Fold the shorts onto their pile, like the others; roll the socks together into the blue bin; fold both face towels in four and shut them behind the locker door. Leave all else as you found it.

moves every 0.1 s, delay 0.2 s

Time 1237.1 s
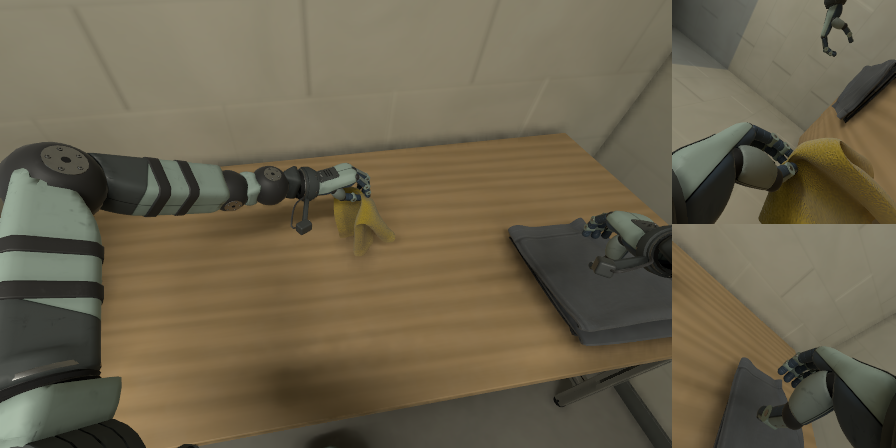C549 R603608326506597525524474594045t512510605i518568605m503568605r489569602e607535229 L509620368554581524426559467003t512464602i519448606m504448605r489452603e419561311 E514549

L500493499
hold
hold
hold
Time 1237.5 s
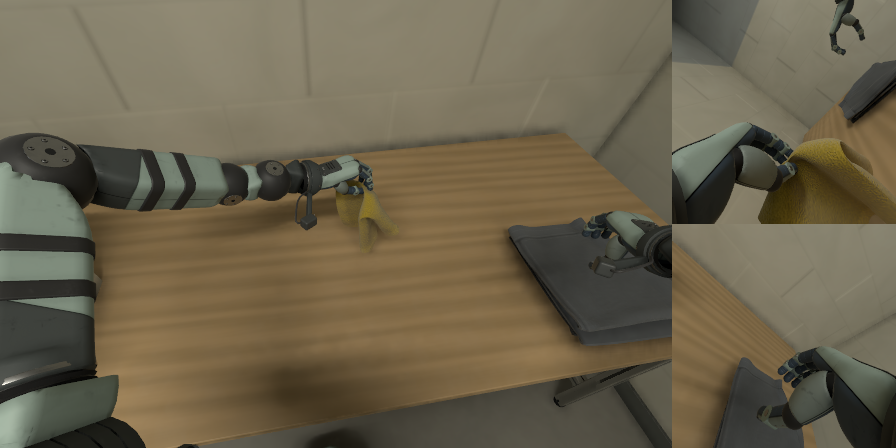C549 R603608326506597525524474594045t512510605i518568605m503568605r489569602e607535229 L510616368553581526427559465003t512464602i519448606m504448605r489452603e418558310 E514549

hold
hold
hold
hold
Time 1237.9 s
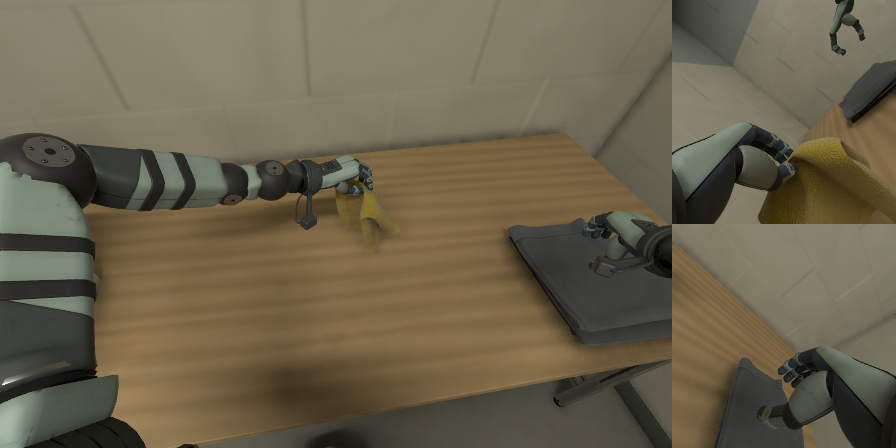C549 R603608326506597525524474594045t512510605i518568605m503568605r489569602e607535229 L510616368553581526427559465003t512464602i519448606m504448605r489452603e418557310 E514549

hold
hold
hold
hold
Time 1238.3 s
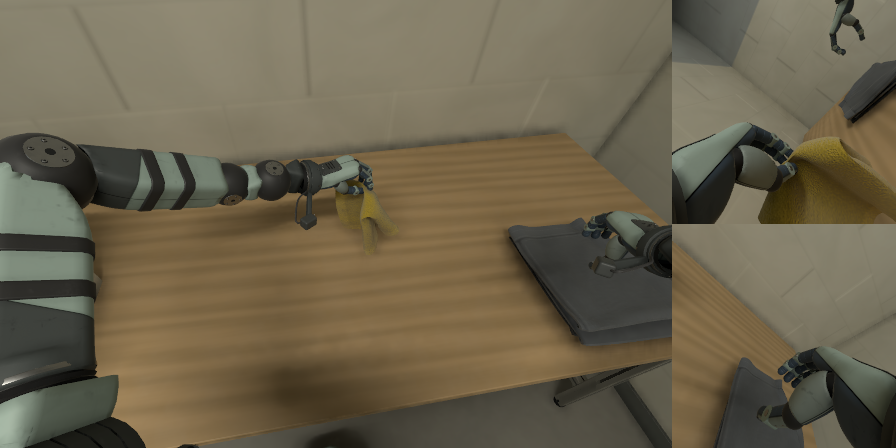C549 R603608326506597525524474594045t512510605i518568605m503568605r489569602e607535229 L510616368553581526427559465003t512464602i519448606m504448605r489452603e418558310 E514549

hold
hold
hold
hold
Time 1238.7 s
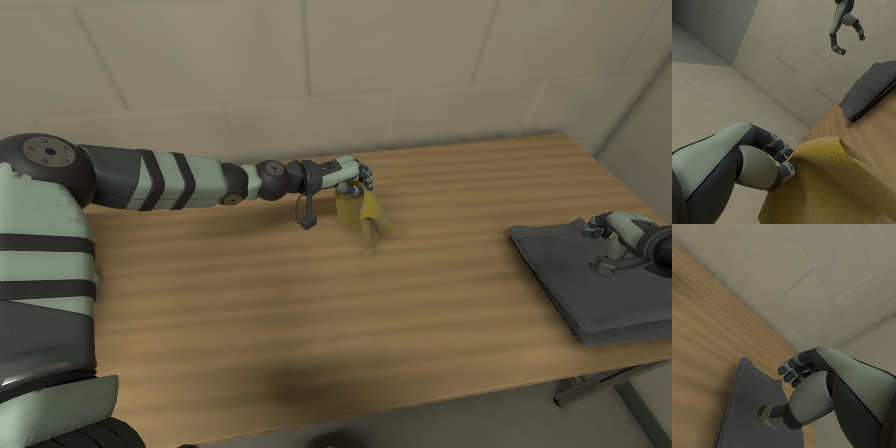C549 R603608326506597525524474594045t512510605i518568605m503568605r489569602e607535229 L510616368553581526427559465003t512464602i519448606m504448605r489452603e418558310 E514549

hold
hold
hold
hold
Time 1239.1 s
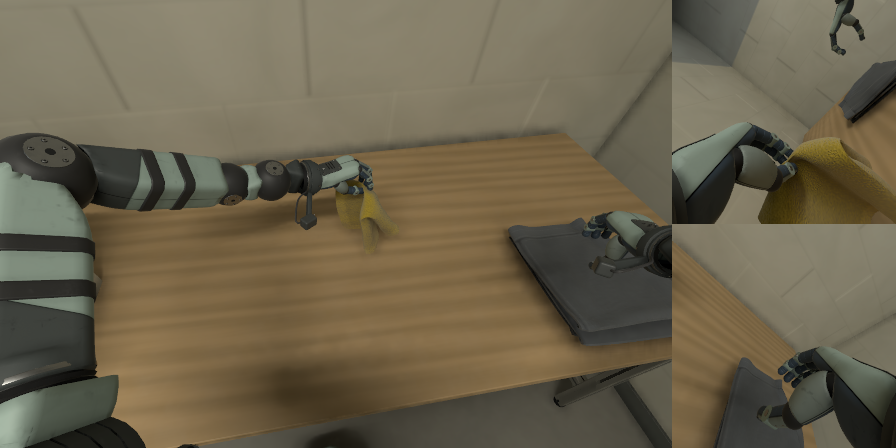C549 R603608326506597525524474594045t512510605i518568605m503568605r489569602e607535229 L510616368553581526427559465003t512464602i519448606m504448605r489452603e418558310 E514549

hold
hold
hold
hold
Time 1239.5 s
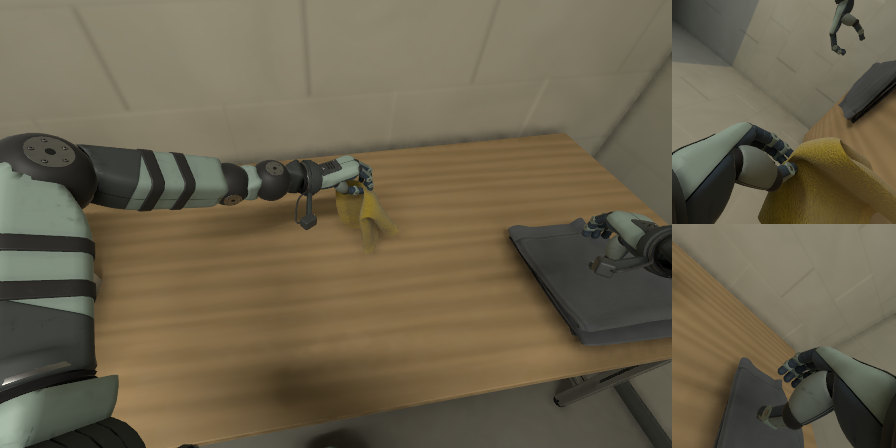C549 R603608326506597525524474594045t512510605i518568605m503568605r489569602e607535229 L510616368553581526427559465003t512464602i519448606m504448605r489452603e418558310 E514549

hold
hold
hold
hold
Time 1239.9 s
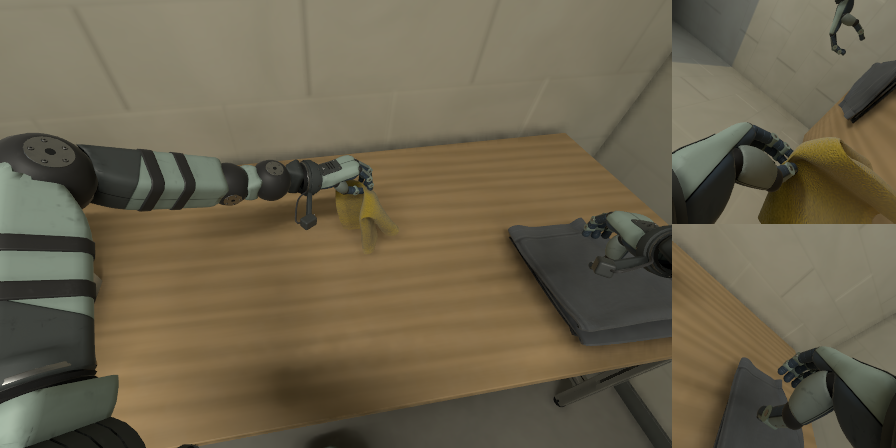C549 R603608326506597525524474594045t512510605i518568605m503568605r489569602e607535229 L510616368553581526427559465003t512464602i519448606m504448605r489452603e418558310 E514549

hold
hold
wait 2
L496498497500498500500e494503498
L491497495501497500500e490502496
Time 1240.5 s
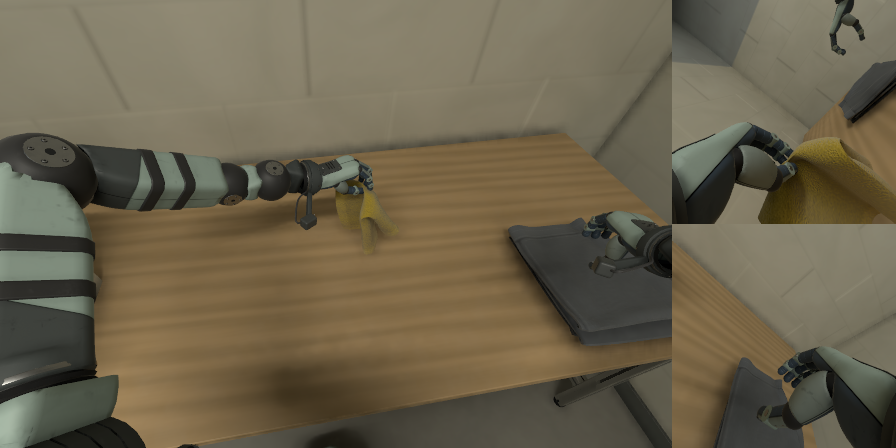C549 R603608326506597525524474594045t512510605i518568605m503568605r489569602e607535229 L510616368553581526427559465003t512464602i519448606m504448605r489452603e418558310 E514549

L484495493501495499500e486498493
L480494492501494499500
L477494491500493499500
L475494490500493499500r501507497
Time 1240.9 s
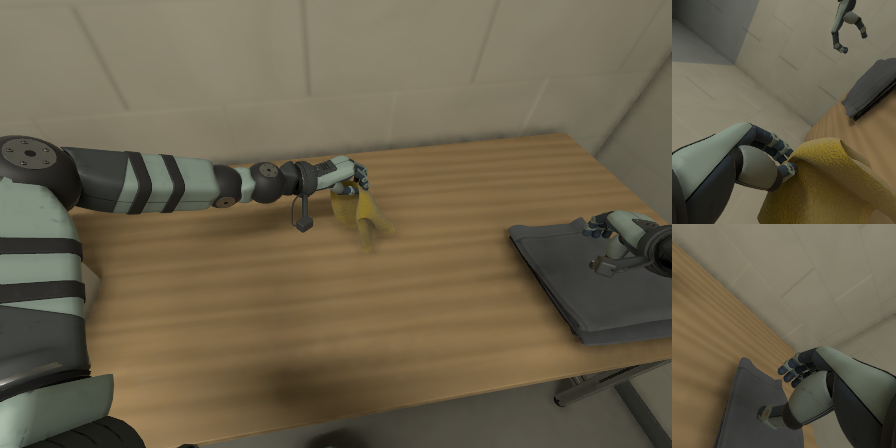C549 R603608326506597525524474594045t512510605i518568605m503568605r489569602e607535229 L506614366552580529429559462003t511464602i519448606m504448605r489452603e414557308 E514549

L474494489501492499500
L474494490501492499500
L474495490500492499500
L474495490501492499500
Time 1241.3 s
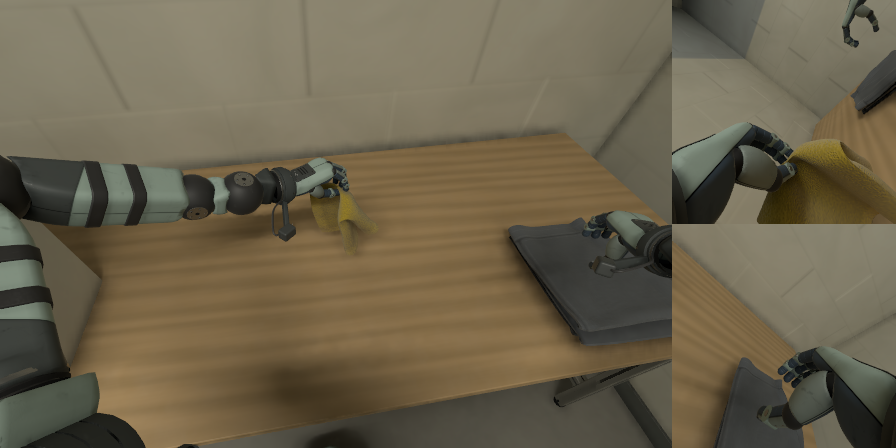C549 R603608326506597525524474594045t512510605i518568605m503568605r489569602e607535229 L496612363550579535435561455003t511464602i519448606m504448605r489453603e404556302 E514549

L474495490501491498500
L474496490502490498500t507469481
L474496491502490498500
L474496491502490498500
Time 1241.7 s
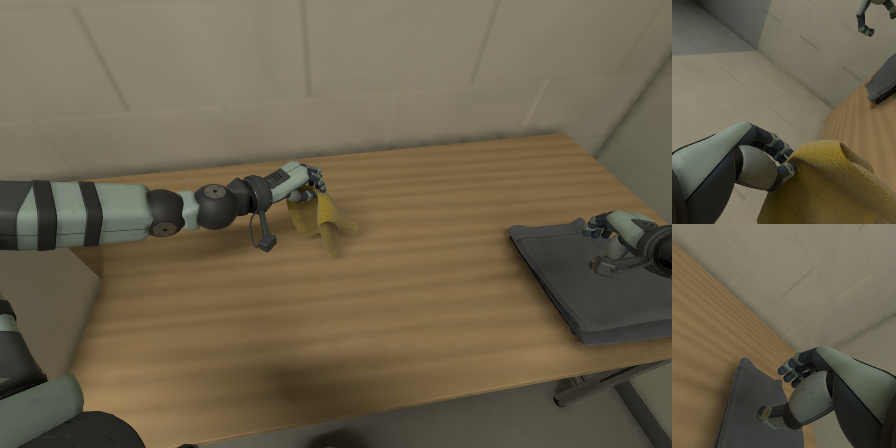C549 R603608326506597525524474594045t512510605i518568605m503568605r489569602e607535230 L485610359546578542442562448003t511464602i519448606m504448605r489453602e394557293 E514549

L476496491502491498500
L479497492502492499500
L484498494501493499500
L489498496501495499500
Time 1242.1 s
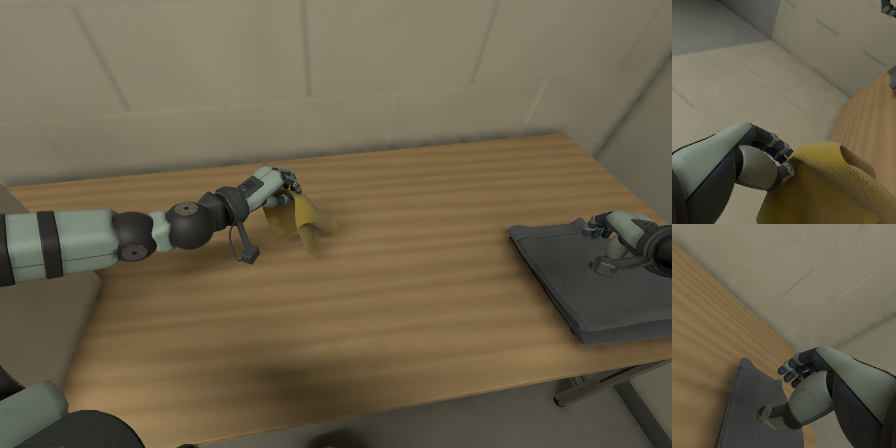C549 R603608326506597525524474594045t512510605i518568605m503568605r489569602e608535230 L474609356542575551452566442003t510464602i519448606m504448605r489453603e384563284 E514549

L494499498
hold
hold
L500499498
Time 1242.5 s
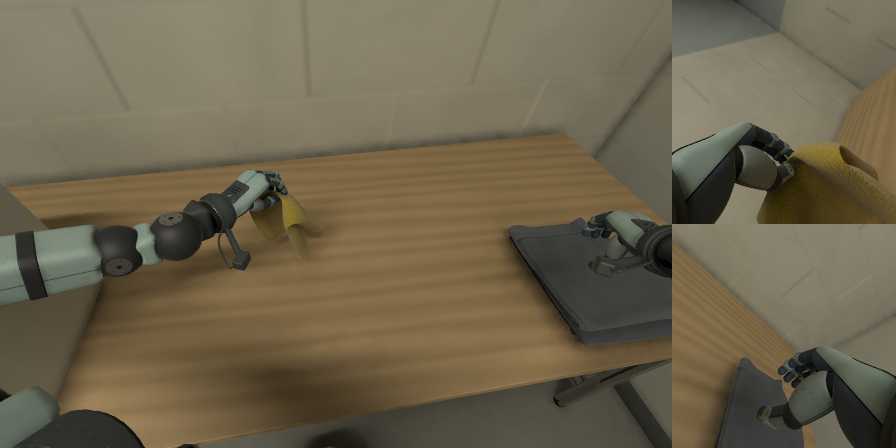C549 R603608326507597525524474594045t512510605i518568605m503568605r489569602e608535230 L468608355539574555457567440003t510464602i519449606m504448605r489453603e381568279 E514549

hold
hold
B498500502
B490500507
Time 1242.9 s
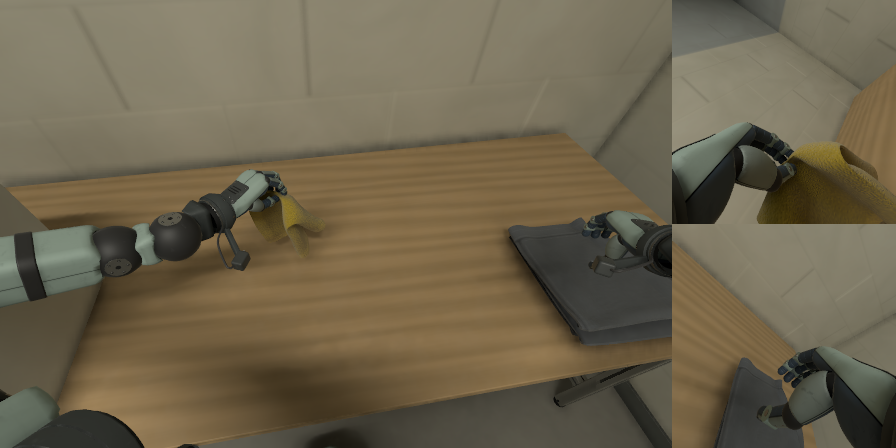C549 R603608326507597525524474594045t512510605i518568605m503568605r489569602e607535230 L468608355539574555457567440003t510464602i519449606m504448605r489453603e380568279 E514549

B479500514
B468500522
B459500529
B451500535
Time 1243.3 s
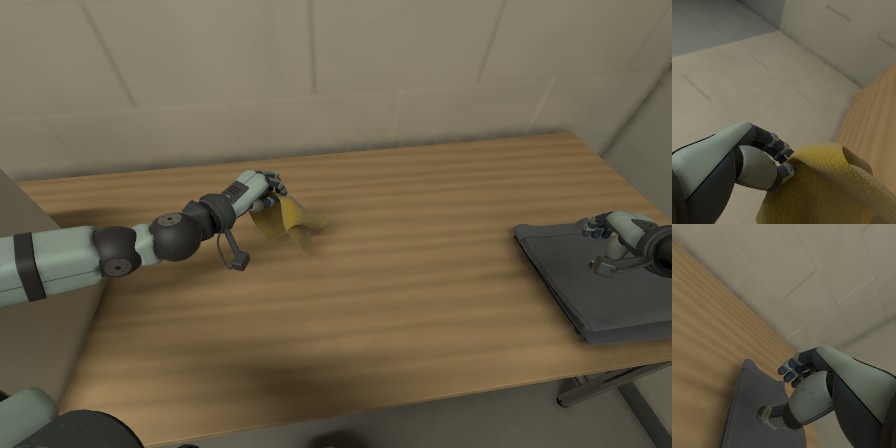C549 R603609325506597524524475594045t512510605i518568605m503568605r489569602e607534227 L468609354538575554457567439003t510464602i519449606m504448605r489453603e379568276 E514549

B444499540
B439499544
B435499546
B433499547
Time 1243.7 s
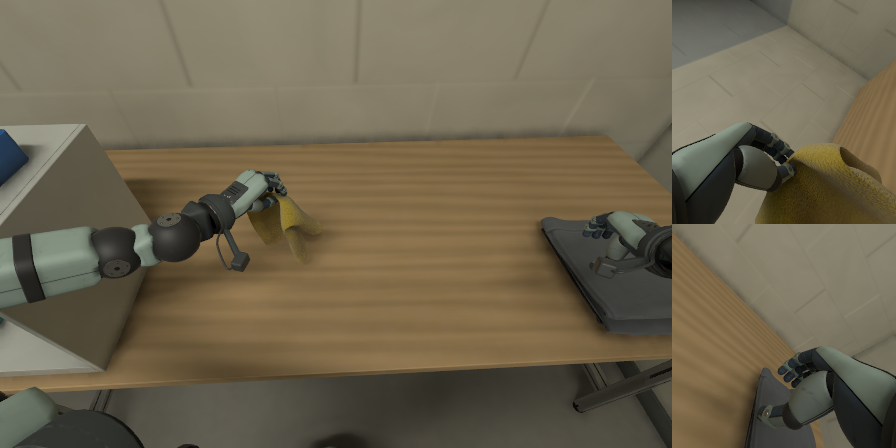C549 R603608326507597525524474594045t512510605i518568605m503568605r489569602e608535229 L468608354539574555457567440003t510464602i519449606m504448605r489453603e380568278 E514549

B433498548
B435498547
L501499500500499500500 B439499544
Li498523489 B445499539
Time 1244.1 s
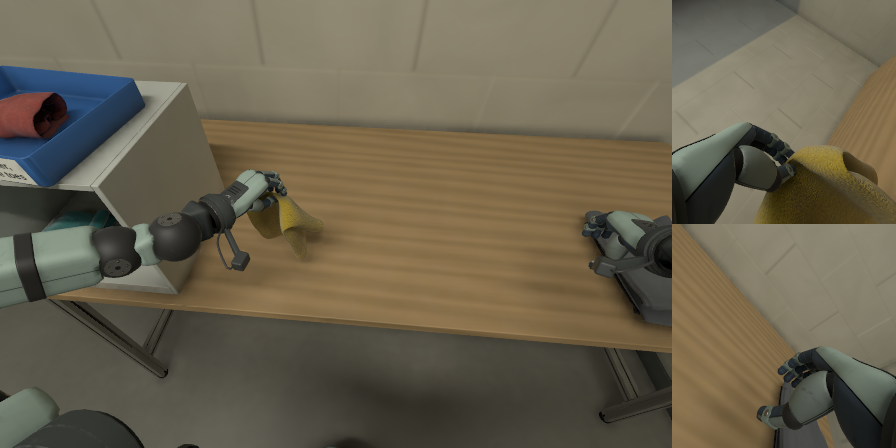C549 R604608326507597525524474594045t512510605i518568605m503568605r489569602e608535230 L468608355539574555457567440003t509464602i519449606m504448605r489453603e381568278 E514549

B452499534
B460500529
B469500522
B479500515
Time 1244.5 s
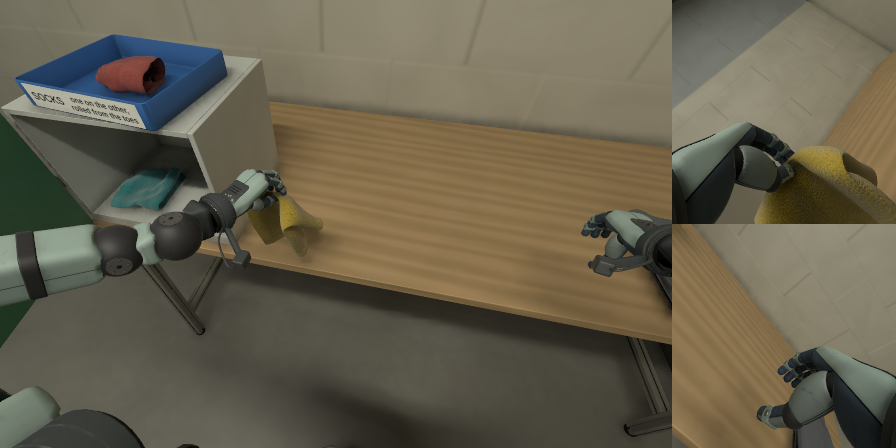C549 R604608327507597525524474593045t512510605i518568605m503568605r489569602e608535231 L468608356538574555457567439003t509465602i518449606m504448605r489453603e381568280 E514549

B490500507
B500506509
B506517522
B510530540
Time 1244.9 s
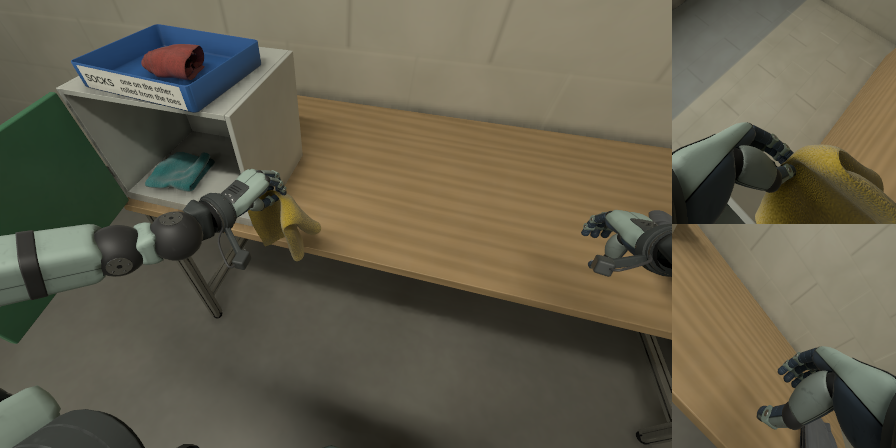C548 R604608327507597525524474593045t512510605i518568605m503568605r489569602e608535232 L468608356538574555457567439003t508465602i518450606m504448605r489453603e381568281 E514549

Lm500513494 B512540553
B513545558
L496499498 B512542555
B510533544
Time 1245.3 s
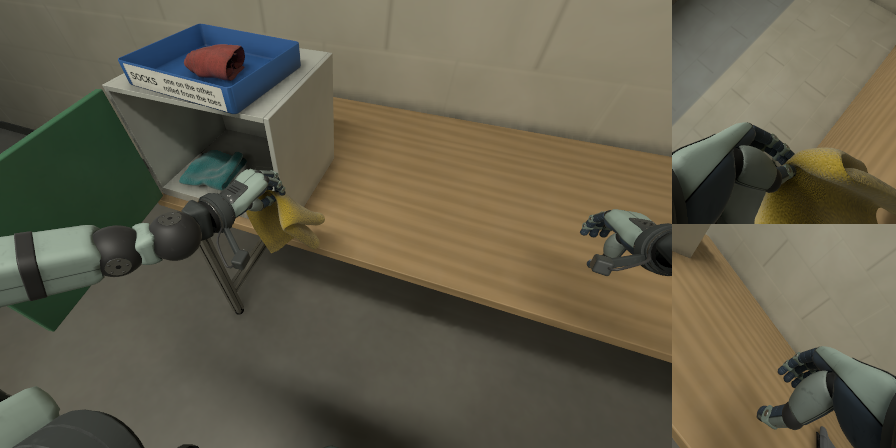C549 R602608327506597525524474594045t512510605i518568605m503568605r489569602e603534234 L467608355538574555457567439003t508465602i518450605m504448605r489453603e375568277 E514549

B506520527
Lt510468481 B504506510
B511497500
B523493499
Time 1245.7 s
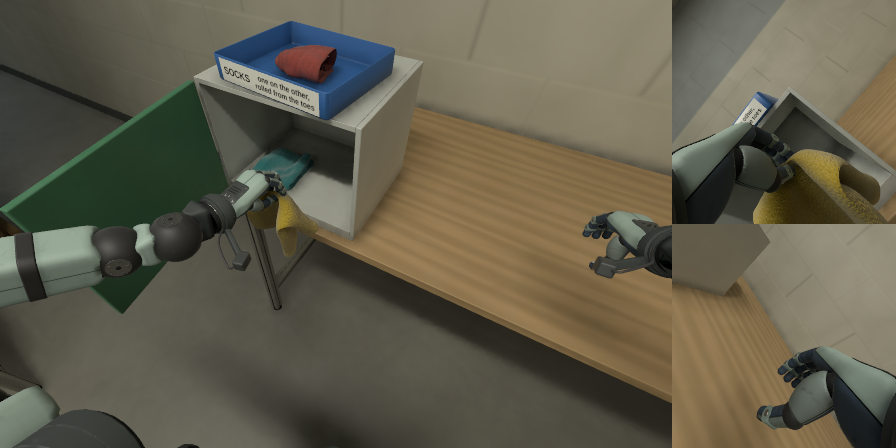C549 R604608325507597524524475594045t512510605i518568605m503568605r489569602e610535228 L469609354539574555458567439003t508465602i517450605m504448606r489453603e383568277 E514549

B534492500
B536493501
B530494500
R498498497 B517497500
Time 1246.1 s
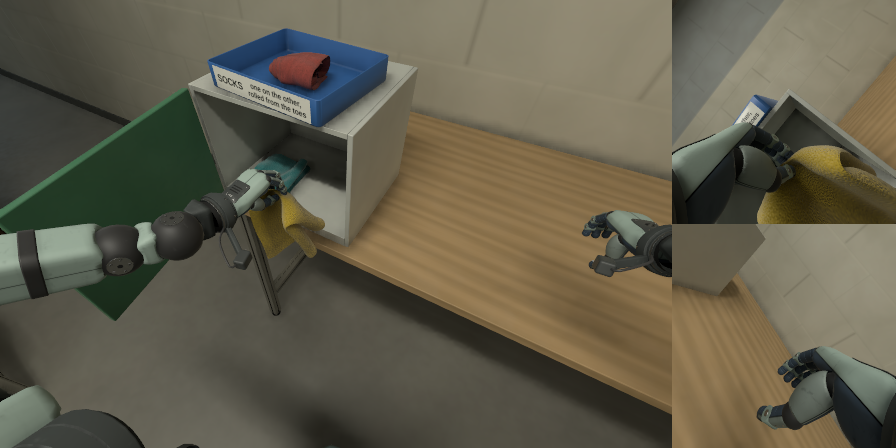C548 R603608327506597525525474593045t512510605i518568605m503568605r489569602e607535233 L468608356538574555457567440003t507465602i517450605m504448606r489453603e380568282 E514549

hold
hold
hold
hold
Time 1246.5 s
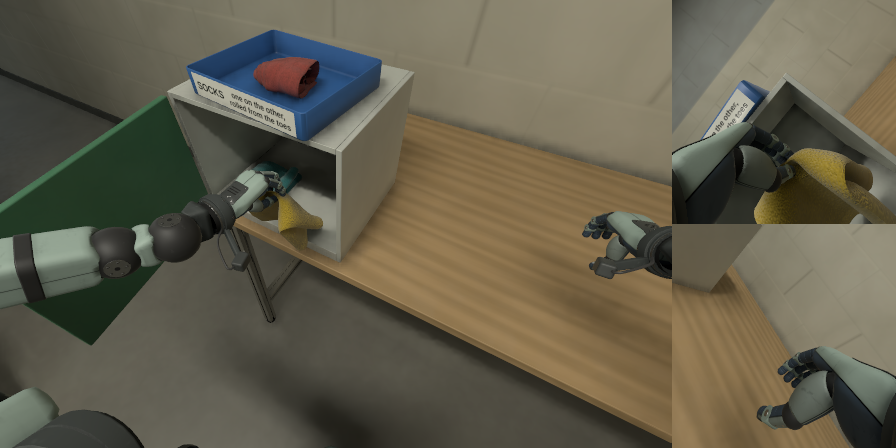C549 R603609325506597524524475594045t512510605i518568605m503568605r489569602e607534227 L468608353538575555457567439003t507465603i517450605m504448606r489453603e379568276 E514549

hold
hold
hold
hold
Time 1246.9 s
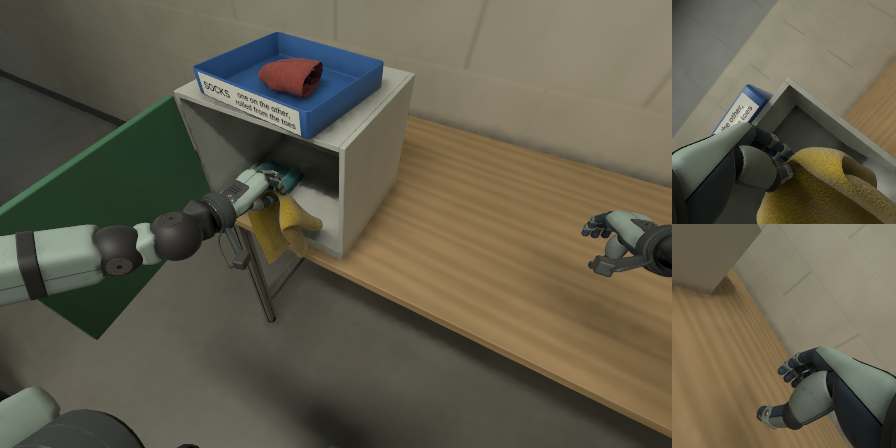C549 R603608327507597525524474594045t512510605i518568605m503568605r489569602e608535230 L468608355538574555457567439003t507465603i517450605m504448606r489453603e381567279 E514549

hold
hold
E501497
E504482
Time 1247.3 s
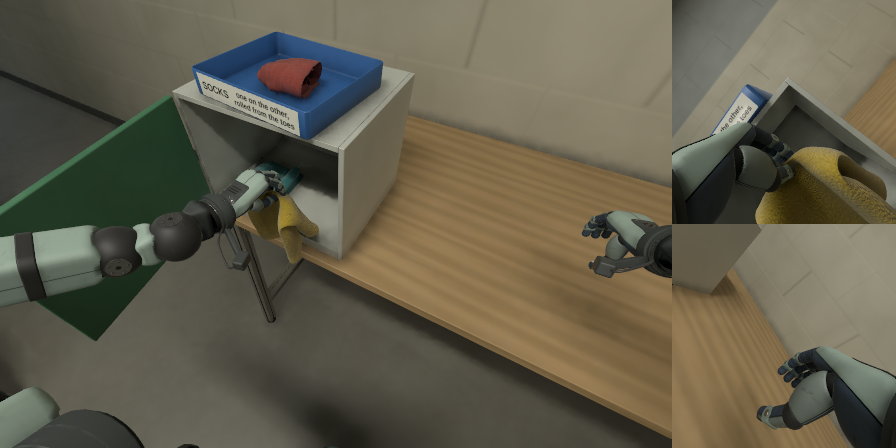C549 R603608326507597525524474593045t512510605i518568605m503568605r489569602e608535230 L468608355538574555457567439003t507465603i517450605m504448606r489453603e380568279 E514549

E509460
E512446
E511453
hold
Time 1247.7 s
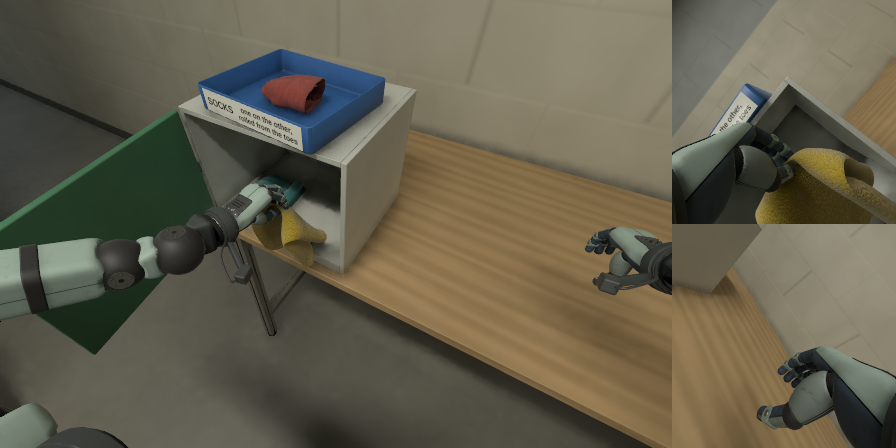C543 R605610323507597525526474593045t512510605i518568605m503568605r489569602e607537226 L471610355540574554456567440003t507465603i517450605m504448606r489453603e382570280 E515543

hold
hold
hold
hold
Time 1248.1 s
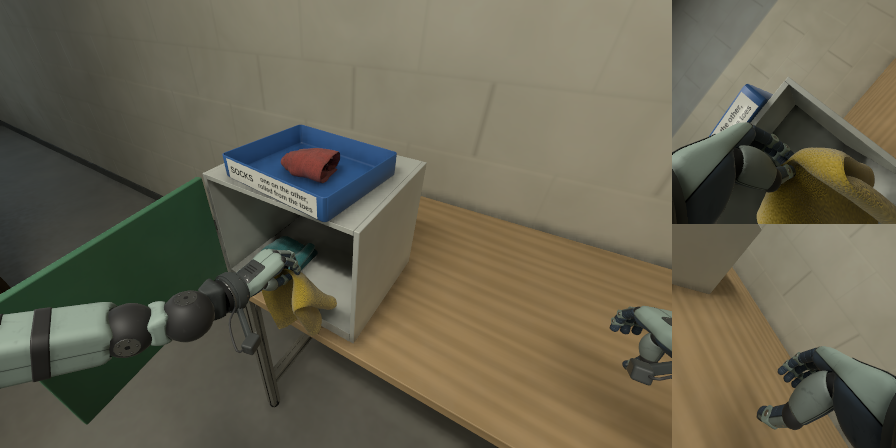C536 R608614319508597524529474592045t512510605i518568605m503568605r489569602e607540222 L475614355541574553454567442003t507465603i517450605m504448606r489453603e383573283 E517536

hold
hold
hold
L500500502502500498500
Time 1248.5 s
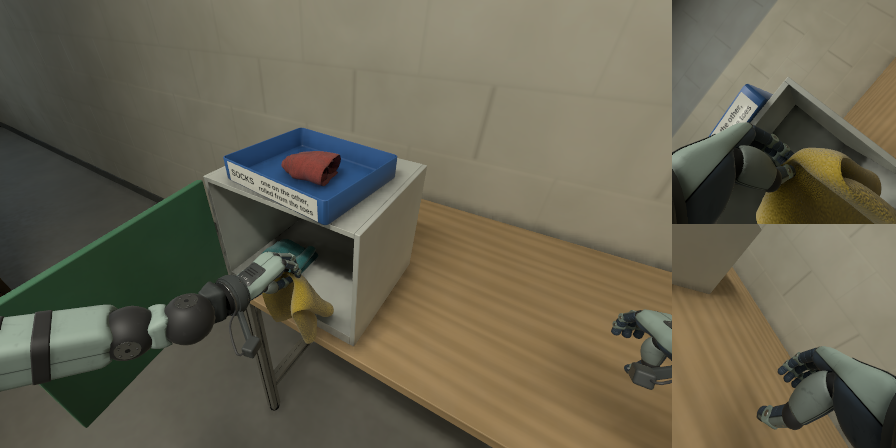C536 R609614319508597524529474592045t512510605i518568605m503568605r489569602e607540222 L475614355541574553454567442003t507465603i517450605m504448606r489453603e383573283 E517536

L499502507505500496500
L499503512508499495500
L499504516509498493500i499523489
L502505518510499492500
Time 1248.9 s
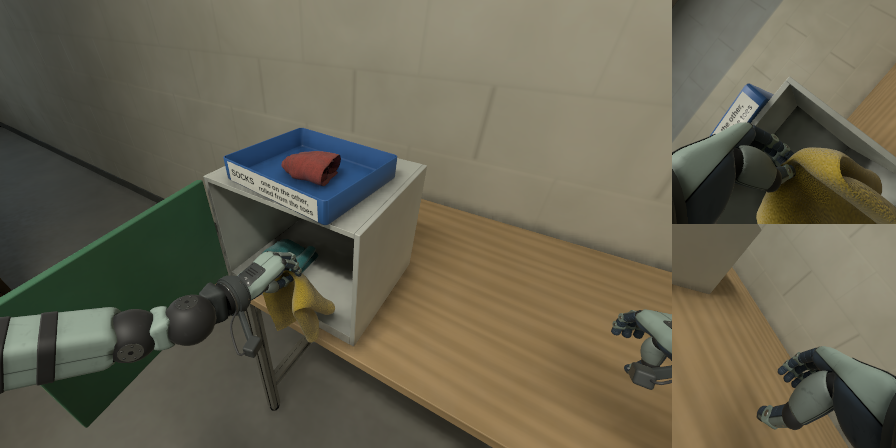C536 R609614319508597524529474592045t512510605i518568605m503568605r489569602e607540222 L475614356543571555456570444003t507465602i517450605m504448606r489453603e384574285 E517536

L505504519511499492500
L508502520509499494500
L511501521505500496500
L514501522503500497500
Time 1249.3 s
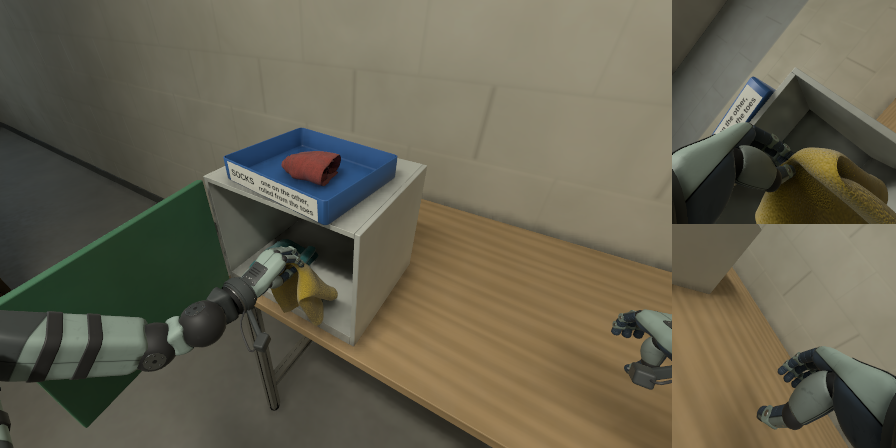C536 R609614319508597524529474592045t512510605i518568605m503568605r489569602e608540222 L476616365549558565465581454003t507464602i518450606m504447606r489452603e392575295 E517536

L515501523503500497500
L515500524503500497500
L515500525503499498500
L515500524503499498500
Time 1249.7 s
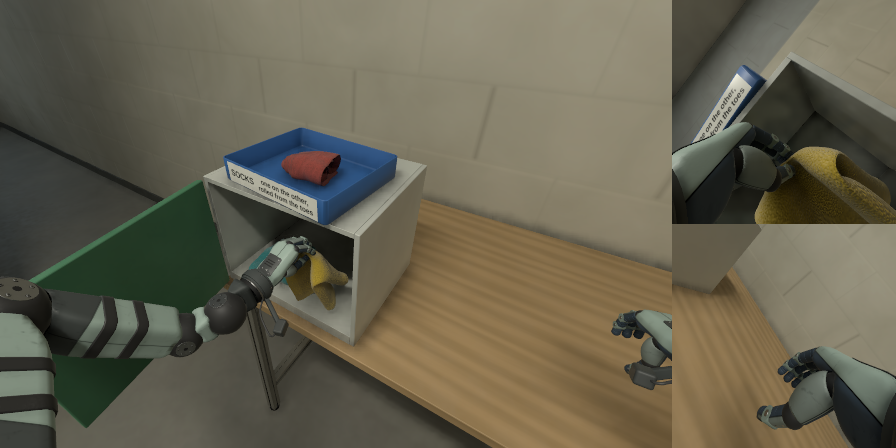C536 R608614319508597524529474592045t512510605i518568605m503568605r489569602e607540222 L482617375552552568469586459003t507464602i518450606m504447606r489452603e402577304 E517536

L515499523503500498500m500514493
L515499523
L515499523
L515499522
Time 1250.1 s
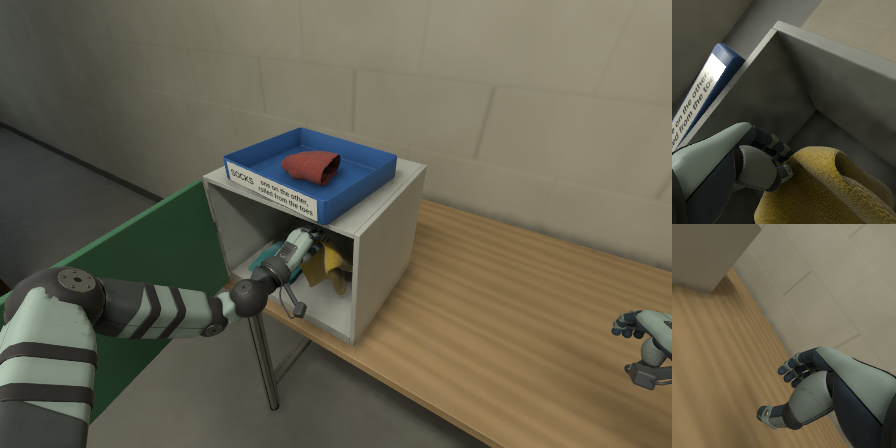C536 R608614318508597524529474592045t512510605i518568605m503568605r489569602e607540222 L489617386553547570472588462003t507464602i518450606m504447606r489452603e413580311 E517536

L515498522
L515499522
L515498523
L514499523
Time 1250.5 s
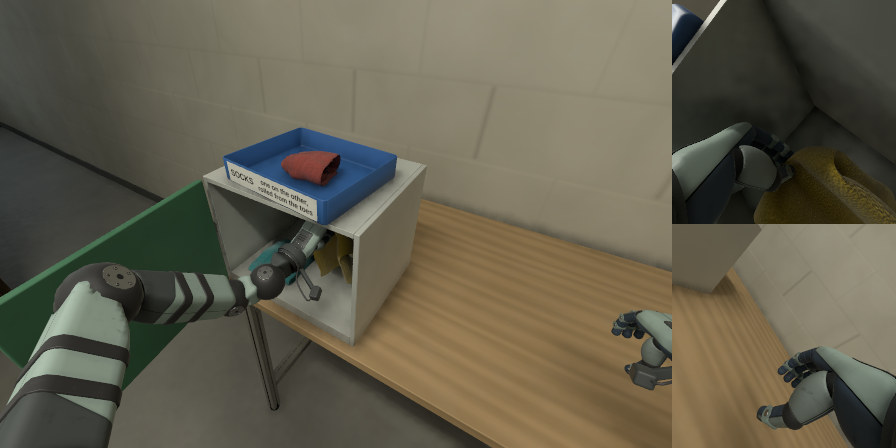C536 R608614318508597524529474592045t512510605i518568605m503568605r489569602e607540222 L496617396553547570472588462003t507464602i518450606m503447606r489452603e422582315 E517536

L514498522
L513499520
L512498518
L509498514
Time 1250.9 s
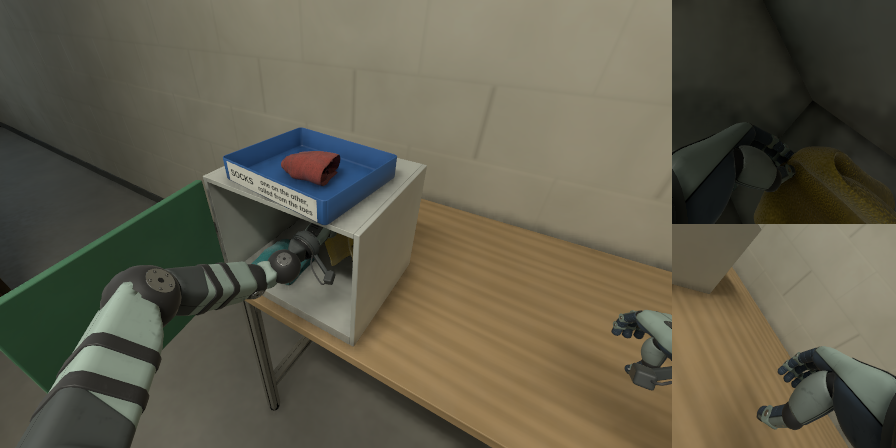C536 R608614318508597524529474592045t512510605i518568605m503568605r489569602e607540221 L502617407553547570472588462003t507464602i518450606m503447606r489452603e433586318 E517536

L506498509
L503499504
hold
hold
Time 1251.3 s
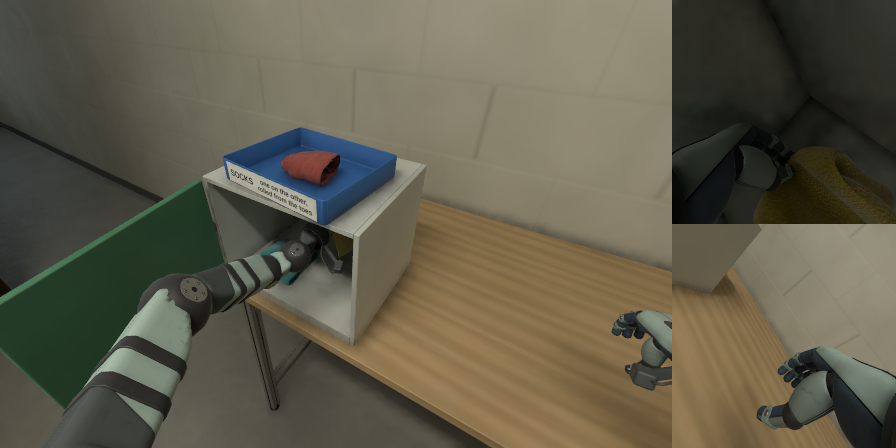C536 R608614318508597524529474592045t512510605i518568605m503568605r489569602e607540221 L507617414553547570472588462003t507464602i518450606m503447606r489452603e441591318 E517536

hold
hold
hold
L499498497
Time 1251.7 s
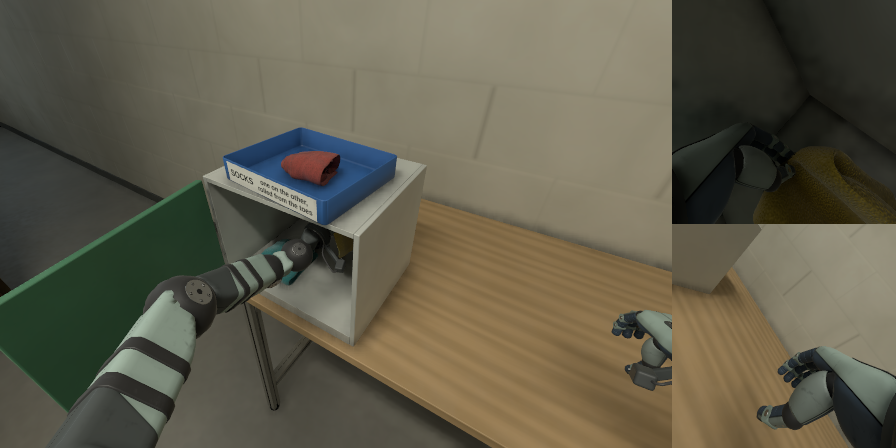C536 R608614318508597524529474592045t512510605i518568605m503568605r489569602e607540221 L507617414553547571472588462003t507464602i518450606m503447606r489452603e442591318 E517536

hold
hold
hold
hold
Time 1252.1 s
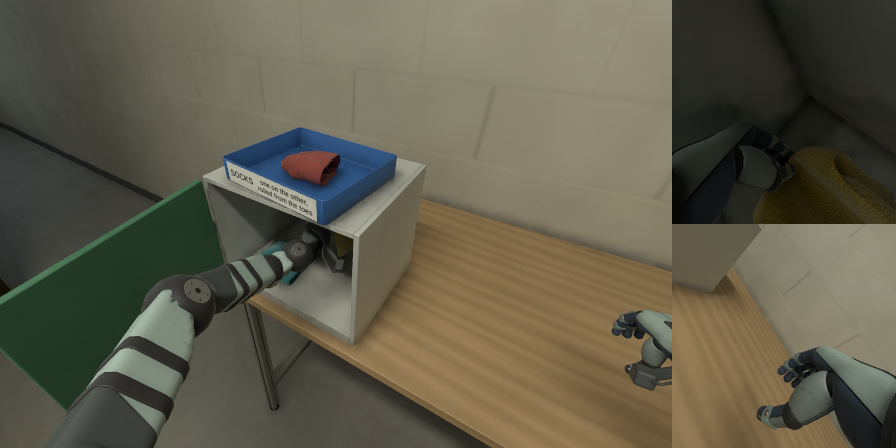C536 R608614318508597524529474592045t512510605i518568605m503568605r489569602e607540221 L507617414553547571472588462003t507464602i518450606m503447606r489452603e442591318 E517536

hold
hold
hold
hold
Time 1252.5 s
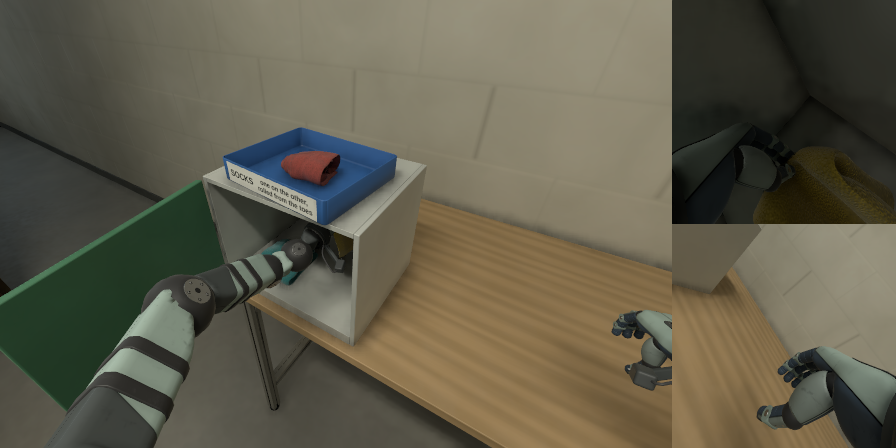C536 R608614318508597524529474592045t512510605i518568605m503568605r489569602e607540221 L507617414553547571472588462003t507464602i518450606m503447606r489452603e442591318 E517536

hold
hold
hold
hold
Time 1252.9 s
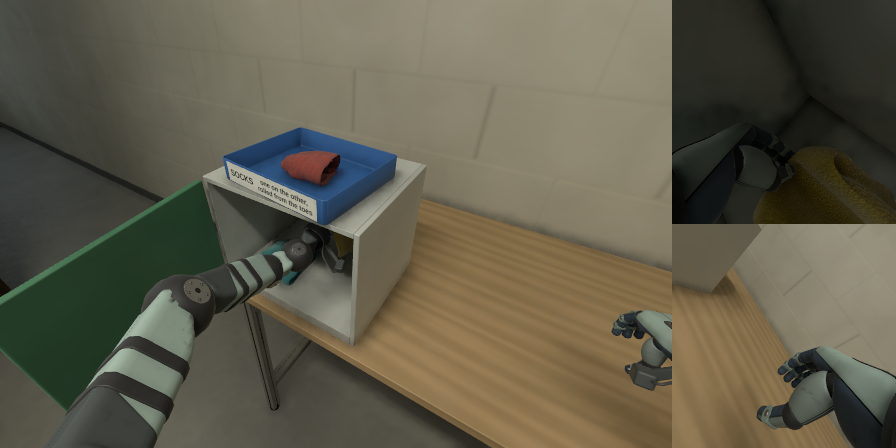C536 R608614318508597524529474592045t512510605i518568605m503568605r489569602e607540221 L507617414553547571472588462003t507464602i518450606m503447606r489452603e442591318 E517536

hold
hold
hold
L499502498
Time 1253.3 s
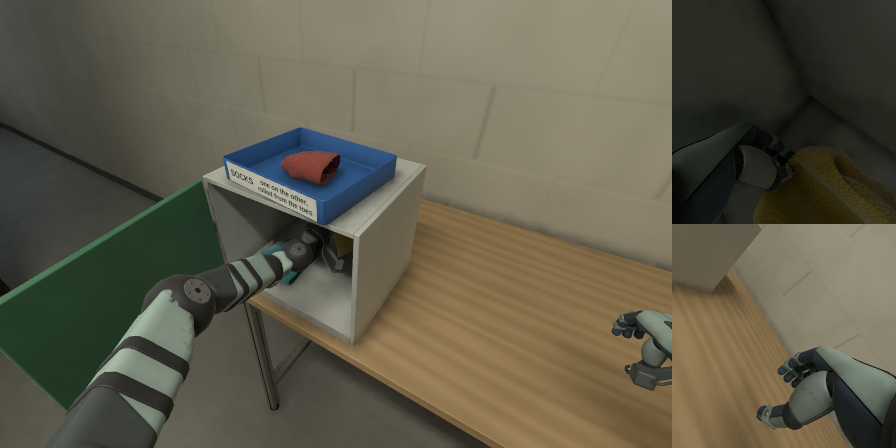C536 R608614318508597524529474592045t512510605i518568605m503568605r489569602e607540221 L507617414553547571472588462003t507464602i518450606m503447606r489452603e442591318 E517536

L499505498500500500500
L498509497499500501500
L497511496498500502500
L496512493498500502500
L495511491498499501500
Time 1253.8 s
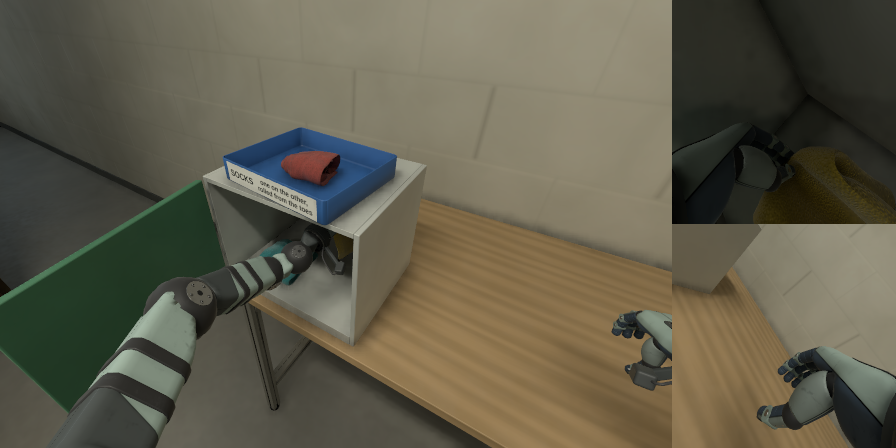C536 R608614318508597524529474592045t512510605i518568605m503568605r489569602e607540221 L507620414553548570471588462003t507464602i518450606m503447606r489452603e442592318 E517536

L493509489498499501500e489501499
L491508487498500502500
L490508485498500502500
L490507485497499501500
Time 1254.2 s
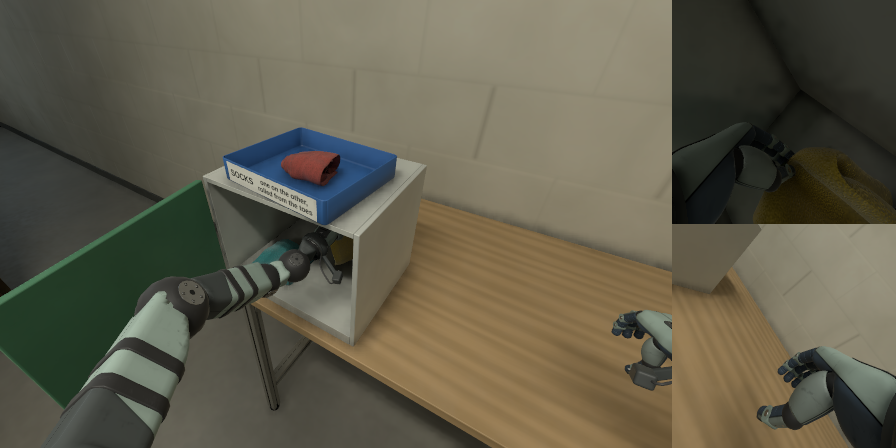C536 R608614318508597524529474592045t512510605i518568605m503568605r489569602e607540221 L505625411551552569469586458003t507464602i518450606m503447606r489452603e438591318 E517536

L491508486497499501500
L492509487498499502500
L492509487498499502500
L492509487497500502500
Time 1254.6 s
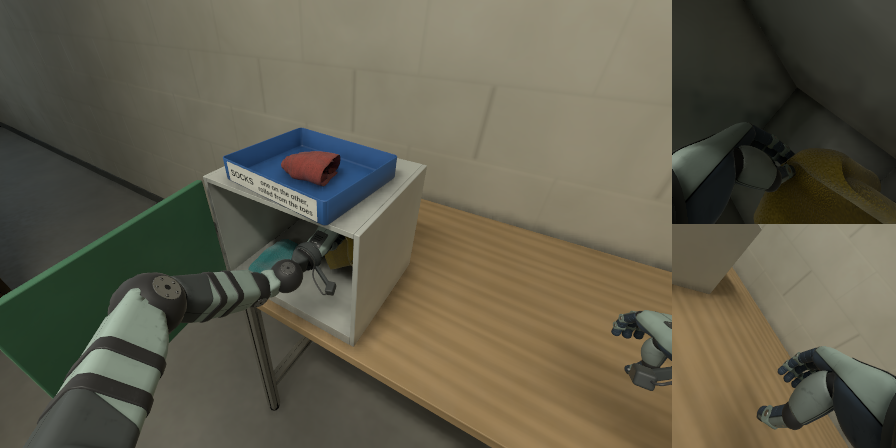C536 R608614318508597524529474592045t512510605i518568605m503568605r489569602e607540222 L501630404548556567467583454003t507464602i518450606m503447606r489452603e431588317 E517536

L493510487497500502500t510468480
L493510487497499502500
L493510488497499502500
L493510488497500502500
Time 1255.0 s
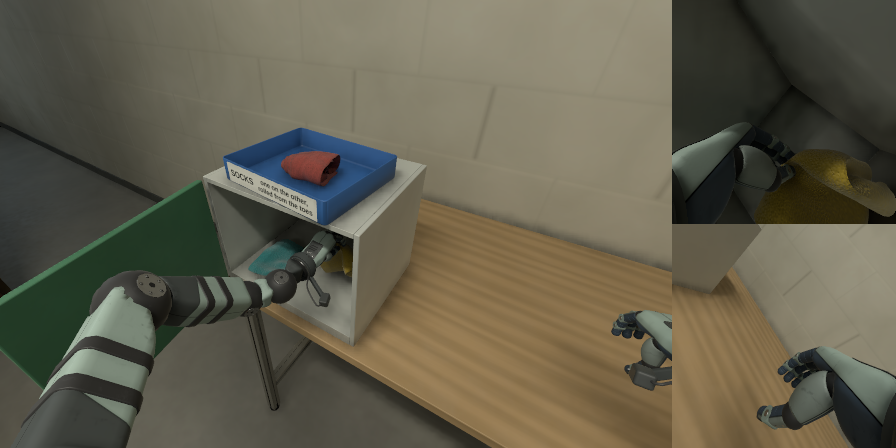C536 R608614318508597524529474592045t512510605i518568605m503568605r489569602e607540222 L498634399546560565465580451003t507465603i518450606m503447606r489452603e428587316 E517536

L493511488497500502500
L494511489497499502500
L494511489497499502500
L494512489497499502500
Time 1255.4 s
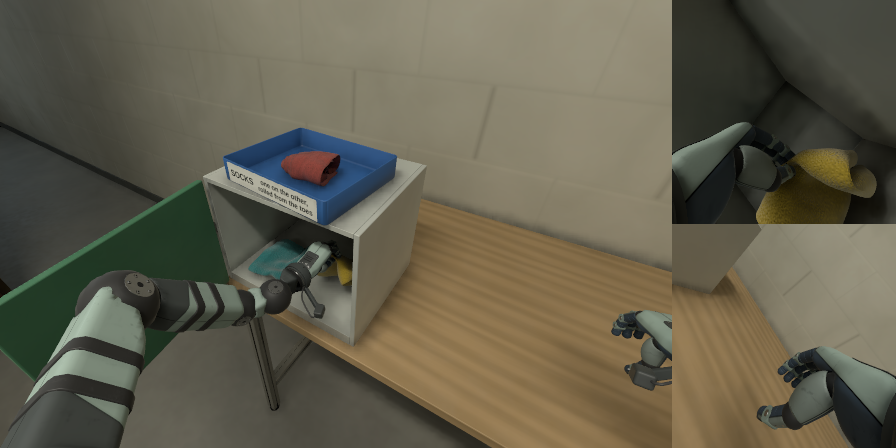C536 R608614318508597524529474592045t512510605i518568605m503568605r489569602e607540222 L495639395544564563463577447003t507465603i517451606m503448606r489452603e424586316 E517536

L494512489496499502500
L494512490496499502500
L495512490497500502500
L495514490497500503500
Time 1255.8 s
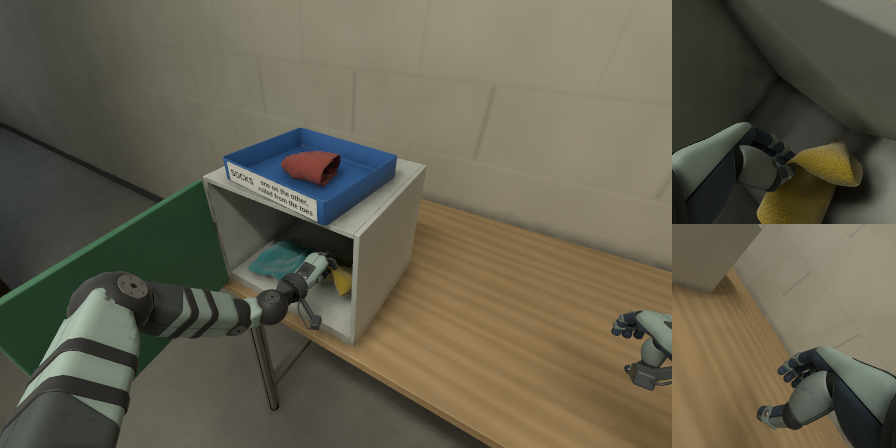C536 R608614318508597524529474592045t512510605i518568605m503568605r489569602e607540222 L493644390541569560461572443003t507465603i517451606m503448606r489453603e422586315 E517536

L495514491496499503500
L495513492495499503500
L496512492496499503500e497504499
L496511493496499503500e497504499
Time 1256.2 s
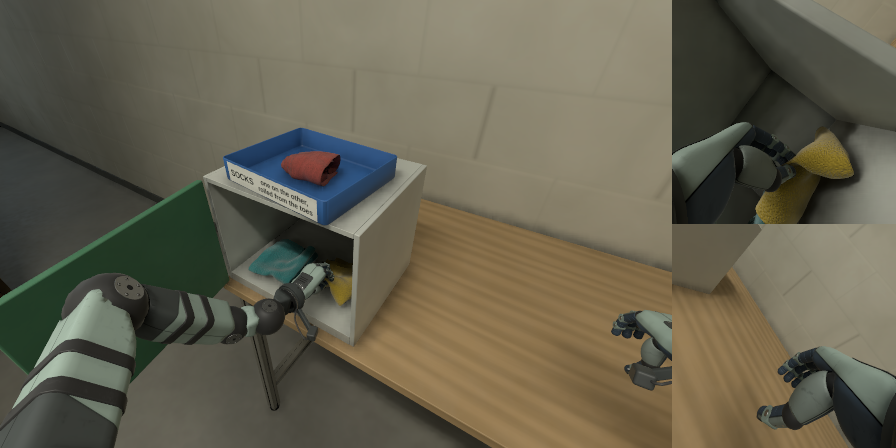C536 R608614318508597524529474592045t512510605i518568605m503568605r489569602e607540222 L490651386538574556459568439003t507465603i517451606m503448606r489453603e421586315 E517536

L497509495497499502500e500503500
L498505496498499501500e502502502
L499503497
hold
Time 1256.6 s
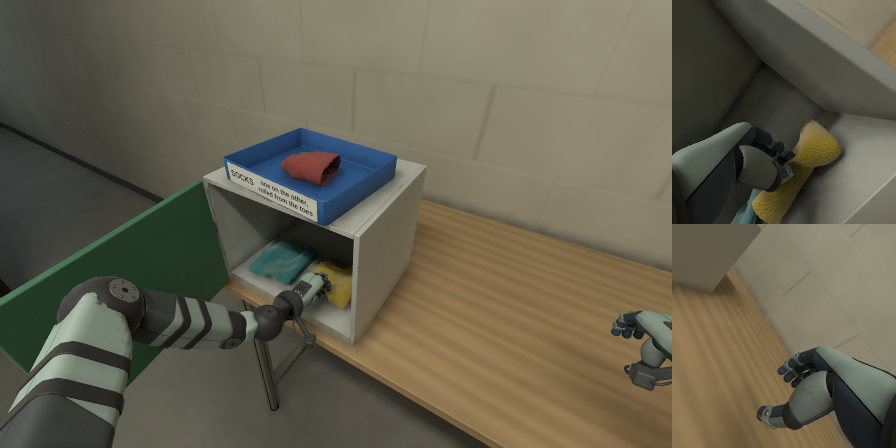C536 R608614318508597524529474592045t512510605i518568605m503568605r489569602e607540222 L489656384534578553457563435003t507465603i517451605m503448605r489453603e420587314 E517536

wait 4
L500500500
hold
L500499499
hold
